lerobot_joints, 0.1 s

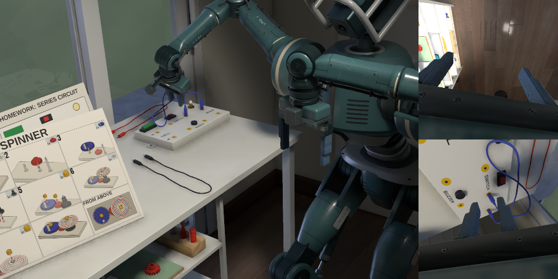R joints 10 123 -30 110 -85 89 -7, 240 -582 901, -36 -40 -85, 31 -91 29, 30. L joints 122 37 -95 105 -62 97 -111, 396 130 1006, 0 0 -100, 0 100 0, 110. Torso joints 261. Base. Camera 1313 989 1615, -55 -72 -41, -78 63 -6
{"right_j1.pos": 10.0, "right_j2.pos": 123.0, "right_j3.pos": -29.5, "right_j4.pos": 110.4, "right_j5.pos": -85.1, "right_j6.pos": 88.7, "right_j7.pos": -6.6, "right_grip.pos": 27, "left_j1.pos": 121.6, "left_j2.pos": 37.1, "left_j3.pos": -95.3, "left_j4.pos": 105.4, "left_j5.pos": -62.1, "left_j6.pos": 96.7, "left_j7.pos": -111.2, "left_grip.pos": 100, "t1.pos": 261.0, "forward.pos": 0.0, "left.pos": 0.0, "turn_left.pos": 0.0}

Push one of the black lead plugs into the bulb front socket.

{"right_j1.pos": 5.3, "right_j2.pos": 121.6, "right_j3.pos": -20.7, "right_j4.pos": 114.5, "right_j5.pos": -89.6, "right_j6.pos": 88.9, "right_j7.pos": 21.5, "right_grip.pos": 34, "left_j1.pos": 121.6, "left_j2.pos": 37.1, "left_j3.pos": -95.3, "left_j4.pos": 105.4, "left_j5.pos": -62.1, "left_j6.pos": 96.7, "left_j7.pos": -111.2, "left_grip.pos": 100, "t1.pos": 260.7, "forward.pos": -0.1, "left.pos": 0.0, "turn_left.pos": 0.0}
